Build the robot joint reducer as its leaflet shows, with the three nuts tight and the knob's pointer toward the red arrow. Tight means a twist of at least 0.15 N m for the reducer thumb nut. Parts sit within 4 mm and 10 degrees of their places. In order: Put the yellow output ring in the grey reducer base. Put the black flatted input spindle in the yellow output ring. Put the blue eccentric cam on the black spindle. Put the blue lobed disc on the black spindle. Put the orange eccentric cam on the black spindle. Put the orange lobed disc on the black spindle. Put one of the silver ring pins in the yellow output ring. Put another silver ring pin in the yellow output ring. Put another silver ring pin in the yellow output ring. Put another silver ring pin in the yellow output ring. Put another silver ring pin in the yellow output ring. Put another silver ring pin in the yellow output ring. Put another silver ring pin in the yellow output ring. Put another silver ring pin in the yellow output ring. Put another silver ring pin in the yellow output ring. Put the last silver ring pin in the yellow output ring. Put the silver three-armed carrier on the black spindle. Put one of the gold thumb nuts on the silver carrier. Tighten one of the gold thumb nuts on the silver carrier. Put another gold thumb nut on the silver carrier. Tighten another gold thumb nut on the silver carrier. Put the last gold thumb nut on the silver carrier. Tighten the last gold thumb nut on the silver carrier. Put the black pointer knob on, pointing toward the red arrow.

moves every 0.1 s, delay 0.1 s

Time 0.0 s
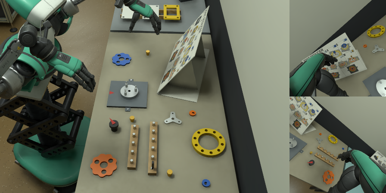C546 R439678439501600500600499490096t515488623i521606624m504606625r487607622l472604602e357685414 L498687529500600500400500508096t515512623i521394624m504394625r487393622l472396602e449673605

hold
B501497504
B505488513
B510475525
B516464536
B520455545
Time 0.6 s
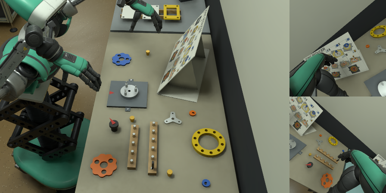C546 R448677436501600499600499497096t515488623i521606624m504606625r487607622l472604602e369685404 L501687530500600500400500501096t515512623i521394624m504394625r487393622l472396602e447673602

B523448553
R501500500 L501500500 B525445558
B526444559
B525445557
B523449553
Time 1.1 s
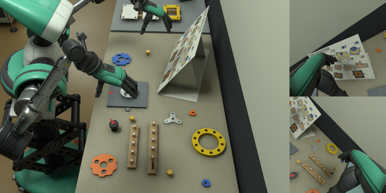C546 R481678427501600500598499518096t515488623i521606624m504606625r487607622l472604602e409685380 L513687529500600500402500481096t515512623i521394624m504394625r487393622l472396602e444673589

B520456545
B515465536
B510476524
B505488512
hold
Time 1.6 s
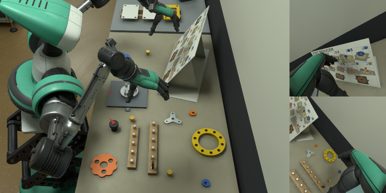C546 R500678424500600500596500529096t515488623i521606624m504606625r487607622l472604602e433685370 L520687530499600500405500469096t515512623i521394624m504394625r487393622l472396602e444673582

hold
hold
hold
hold
hold
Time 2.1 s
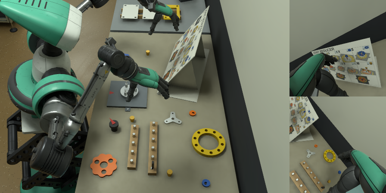C546 R499678425501600500596499529096t515488623i521606624m504606625r487607622l472604602e433685370 L519687530500600500405500469096t515512623i521394624m504394625r487393622l472396602e444673582

hold
R505504503500498500500t500501501i500499501m500498500r500498500l500499501
R513510505500495500500t500507501i500493501m500493500r500493500l500495503
R524522508500491500500t500512501i500488501m500488500r500488500l500492504
R532533510500489500500t500515501i500486501m500488500r500488500l501492504
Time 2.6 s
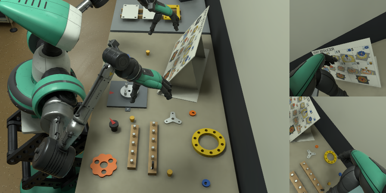C546 R504682427501600500593499536089t515495624i521598625m504599625r488599622l472600605e437687370 L519687530500600500405500469096t515512623i521394624m504394625r487393622l472396602e444673582

R536539512500487500500t500513500i500488500m500488500r500488500l501492504
R537539513500487500500t500512500i500489500m500488500r500488500l500492503
R537539513500487500500t500513500i500490500m500488500r500488500l500491502
R537539512501487499500t500512500i500489500m500488500r500488500l500489501
R537539512501487499500t500503500i500499500m500499500r500495500
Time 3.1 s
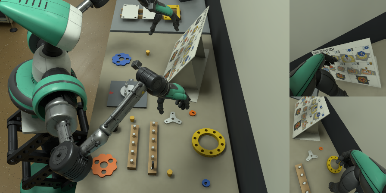C546 R524703433500600500582501558049t515515624i521580626m504580625r488580622l473585609e446691371 L519687530500600500405500469096t515512623i521394624m504394625r487393622l472396602e444673582

R538539511501487499500t501513498i500494499m500497499r500495500l500493500
R538539511500487499500t500501500i500496500m500496500l500498500
R538539511500487499500t500505500i500495500m500497500l500497500
R538538511501486499500t501515497i500489498m500493499l500498500
R538538511501486499500t499500500i500499500m500499500
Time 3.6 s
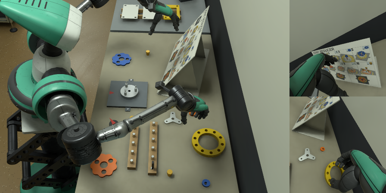C546 R545725440499600499564501577034t516525624i521572625m504575625r488575622l472578609e458679381 L519687530500600500405500469096t515512623i521394624m504394625r487393622l472396602e444673582

R538538511501487498500t499495500i500503500m500499500
R539538512500487498500t499489502i500506501
R538538512500487499500t500495501
R535536512501488499500
R527530510501490499500
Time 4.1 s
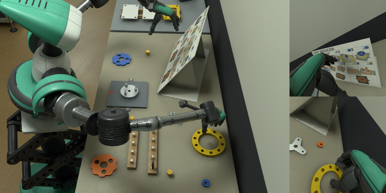C546 R565745447499600500543501590040t515519624i521574625m504574625r488575622l472577609e479684398 L519687530500600500405500469096t515512623i521394624m504394625r487393622l472396602e444673582

R518521507500493499500
R509510504
hold
hold
hold
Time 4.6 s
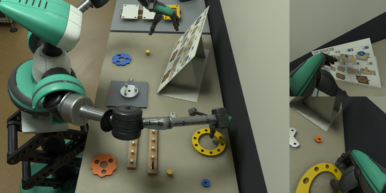C546 R570751449500600500538500593040t515519625i521574625m504574625r488575622l472577609e484688404 L519687530500600500405500469096t515512623i521394624m504394625r487393622l472396602e444673582

R500503505
R501507509500499500500t500504500i500497500m500498500r500497500l500498500
R500510507t500506500i500495500m500496500r500495500l500495500
R500510502i500495500m500496500r500495500
R499507500t500505500i500495500m500496500r500495500l500495500
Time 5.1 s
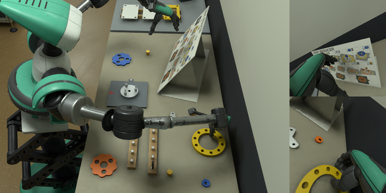C546 R570755451500600500537501593031t515524625i521570625m504571625r488571622l472573609e486690406 L519687530500600500405500469096t515512623i521394624m504394625r487393622l472396602e444673582

R500502500t500504500i500495500m500496500r500495500l500495500
Rt500504500i500495500m500496500r500495500l500495500
Rt500504500i500495500m500496500r500495500l500495500
Rt500502500i500500499m500496500r500495500l500495500
Rt500500499i500501500m500496501r500495500l500494500
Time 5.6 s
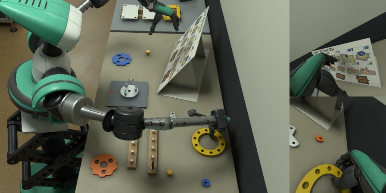C546 R570756451500600500537500593022t515528625i521566626m504566625r488564622l472566609e486690406 L519687530500600500405500469096t515512623i521394624m504394625r487393622l472396602e444673582

Rt500502499i500498499m500501500
Rt501514496i500491498m500498498
Rt503526492i499485496m500494497
Rt504533487i499482495m500491497
Ri499482494
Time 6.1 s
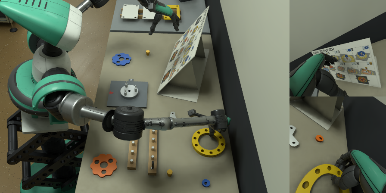C546 R570756451500600500537500593019t515531624i521565625m504565625r488560622l472561609e486690406 L519687530500600500405500469096t515512623i521394624m504394625r487393622l472396602e444673582

Ri499481493r500499500
R500499501t503530487m501491496r500495498
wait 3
R500496500
R500494500
R500491501
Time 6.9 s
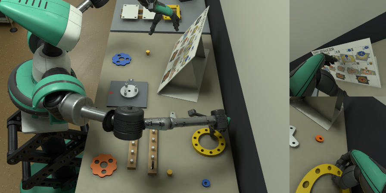C546 R570756451499600500537500593018t515531624i520565625m504565625r487559621l472561609e486690406 L519687530500600500405500469096t515512623i521394624m504394625r487393622l472396602e444673582

R499490501
hold
hold
R500498499500500500500r501499500
hold
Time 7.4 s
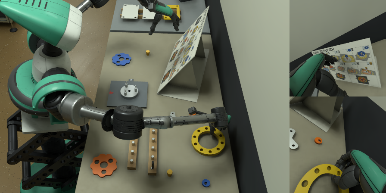C546 R570753451500600500537500593019t516531624i520565625m504564624r487558621l472561609e485689405 L519687530500600500405500469096t515512623i521394624m504394625r487393622l472396602e444673582

L499500500
R499494501 L499501500
R499489501e499491502 Le499496501
R499485500e498486504 L500500501e497493502
R499482500499500499500t501531487m500493498e498483505 Le496490502
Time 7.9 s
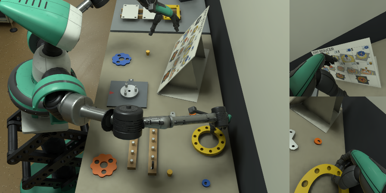C546 R570750451500600501537499593019t516530624i520565625m504564624r488558621l472561609e485686406 L520687530500600500405500469096t515512623i521394624m504394625r487393622l472396602e443671582

R498483499e498484506 L499502500e495490502
R500480500e498483506 Le495489502
R500481500e499485506 Le496490502
R500479500e498484507 L500500500e496489501
R499481500e499483509 L499499500e495487501
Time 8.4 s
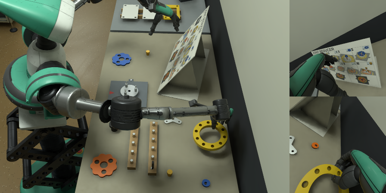C546 R570741451501600500537499593019t515531624i520565625m504564625r488558621l472561609e484679408 L520688530500600500405500469096t515512623i521394624m504394625r487393622l472396602e441667583

R499483500e499484509 Le494486501
R499487500e500487509 Le495488501
R500490500e500491507 L500500500e496492500
Re500496504 L500498500e497494499
R499499500499500501500
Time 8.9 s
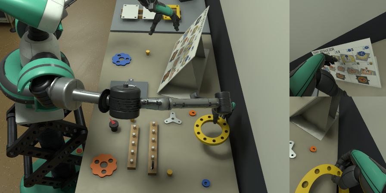C546 R570733451501600500537499593019t515531624i520565625m504564625r488558621l472561609e483672412 L519687530500600500405500470096t515512623i521394624m504394625r487393622l472396602e439660583

hold
hold
hold
hold
hold
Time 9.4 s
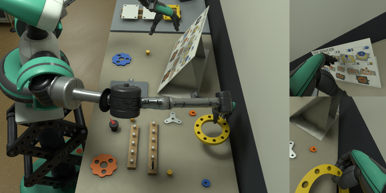C546 R570734451500600500537500593019t515531624i520565625m504564625r488558621l472561609e483672412 L519687530499600500405500470096t515512623i521394624m504394625r487393622l472396602e439660583

R500493500e499494503 L498495500e499495500
R500488500e499489505 L498490500e498491499
R499488500e499487506 L499490500e499490499
R498496500e499494505
Re500497504
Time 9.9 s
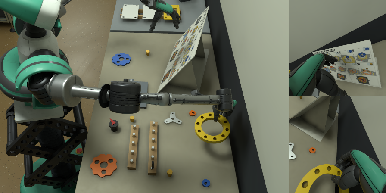C546 R570730451500600500537500593019t515531624i520565625m504564625r488558621l472561609e483669414 L519684530500600500405500470096t515512623i521394624m504394625r487393622l472396602e438656583

hold
hold
hold
R491497504 L499499500
R481496509e488488477
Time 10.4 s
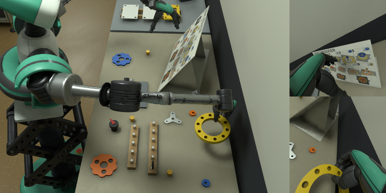C546 R569731452500600500537500593019t515530624i520564625m504564625r488559621l472561609e483667413 L520685530499600500405500470096t515512623i521394624m504394625r487393622l472396602e438657583

R469497515500501500500e483488466
R459498521
R453497525500501500500
R451499526
R451499526500501501500 L499499501
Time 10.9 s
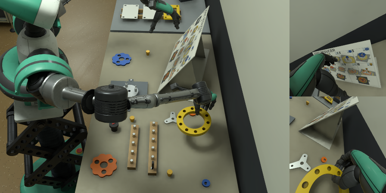C546 R548731462501600500539500592019t515530624i520564625m504564625r488559621l472561609e472659397 L519685530500600500405500470096t515512623i521394624m504394625r487393622l472396602e438657583

R451499525500501501500
R451499525500501501500e485480493
R451498526e488477500
R455498530500501501500e492473509
R459498534e497471520
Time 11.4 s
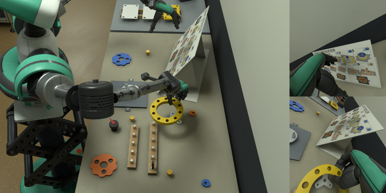C546 R525731474501600500540500591019t515530624i520564625m504564625r488559621l472561609e466651394 L519684530499600500405500470096t515512623i521394624m504394625r487393622l472396602e438657583

R463499538499501501500e501471529
R467499541e503473535
R470499540500501500500e503476537
R472499536500501500500e503484530
R471499536e508499519
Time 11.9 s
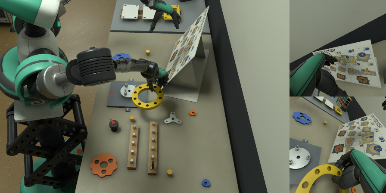C546 R506732494501600500542500591019t515530624i520564625m504564625r488559621l472561609e466636409 L519684530500600500405500470096t515512623i521394624m504394625r487393622l472396602e438657583

R469500539500501501500e515512512
R469499541500502501500e520521509
R470499541500502500500e524528510
R476502533500502500500e522529511
R485507520e517526507
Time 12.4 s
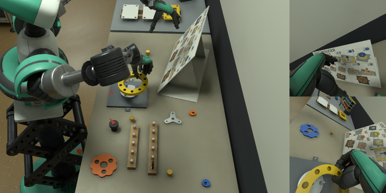C546 R490733515500600499544501590019t515530624i520564625m504564625r488559621l472561609e474642418 L519684530500600500405500470096t515512623i521394624m504394625r487393622l472396602e438657583

R493508508e510518503
R498503502
R499500500
hold
R499499500500500500500
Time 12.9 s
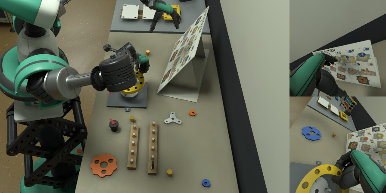C546 R487735519500600500544500590019t515530624i520564625m504564625r488559621l472561609e479650420 L519684530500600500405500470096t515512623i521394624m504394625r487393622l472396602e438657583

hold
hold
R498508500499500502500
R496517500499499503500e507515502
R496523500
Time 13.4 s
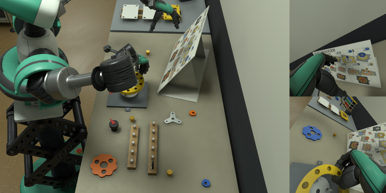C546 R486739519498600500544501590019t515530624i520564625m504564625r488559621l472561609e480653420 L519684530500600500405500470096t515512623i521394624m504394625r487393622l472396602e438657583

R498524499
R498520499
R499513499
R499505499
hold
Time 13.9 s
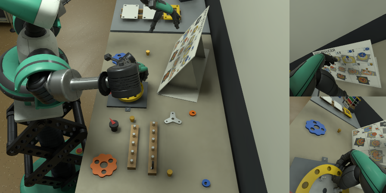C546 R486748519498600500544501590019t515530624i520564625m504564625r488559621l472561609e483659421 L519684530500600500405500470096t515512623i521394624m504394625r487393622l472396602e438657583

Ri501481494r499499500
hold
hold
Ri498483494m500492497r500499500
hold
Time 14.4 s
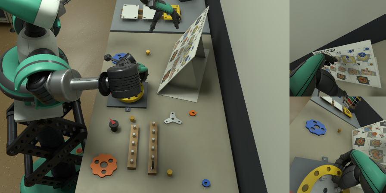C546 R486748519498600500544501590019t515530624i523564626m504565625r487560622l472561609e483659421 L519684530500600500405500470096t515512623i521394624m504394625r487393622l472396602e438657583

R499499499
hold
hold
hold
R501499501499503501500e502507498
R502499502499506500500e503510499
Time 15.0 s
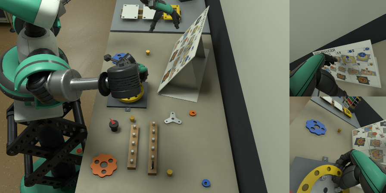C546 R486748519498600500544501590019t514530624i522564625m504565625r487560622l472561609e483661421 L519684530500600500405500470096t515512623i521394624m504394625r487393622l472396602e438656583

R502499502499505500500
R501500502
R500500502
R499501501
R500501500
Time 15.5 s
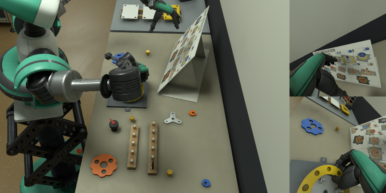C546 R487749520497600499549502587019t514530624i522564625m504565625r487560622l472561609e484662422 L519684530500600500405500470096t515512623i521394624m504394625r487393622l472396602e438656583

R500502499500500500500t502524491i499487496m501494498r500499499
Rt501508498i500495499m500498499
Rt500499500i500501500m500501500r500501500l500501500
Rt500499500l500502500
Rt500499500i500502500m500502500r500503500l500503500
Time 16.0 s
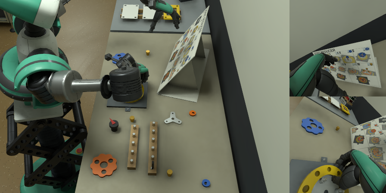C546 R487750519497600500549502587021t514529625i522565626m504565625r487560622l472561609e484663422 L519684530500600500405500470096t515512623i521394624m504394625r487393622l472396602e438656583

R499500500t500495500i500504500m500504500r500506500l500507500
Rt500492500i499507500m500507500r501509499l500509500
Rt501494500i499505500m500505500r501509500l500509500
Rm500502500
Rt501500500
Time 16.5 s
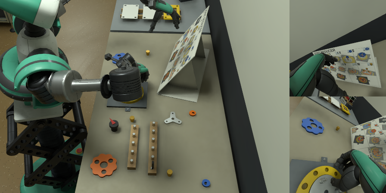C546 R486750520497600499549502587034t515522625i521572626m504572625r488571622l472572609e484663422 L519684530500600500405500470096t515512623i521394624m504394625r487393622l472396602e438656583

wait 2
R500499500
R500494500
R500488500
R500485500
R499486500
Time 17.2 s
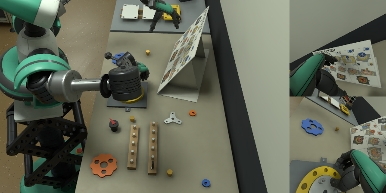C546 R486747519497600499549502587034t515522625i521572626m504572625r488572622l472574609e483660421 L519684530500600500405500470096t515512623i521394624m504394625r487393622l472396602e438656583

hold
R500497500
hold
hold
L500500500
